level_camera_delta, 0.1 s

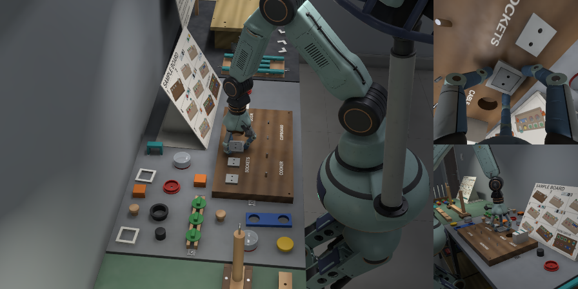R 70 1186 1408, 0 100 0, -99 0 11, 60, tips 0 -34 146, 34 20 146, -35 21 146. Base. Camera 1982, 0 64 77, 100 0 0

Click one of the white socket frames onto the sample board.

R500500500501501499502t500498500i502501500m498501500 B500500500
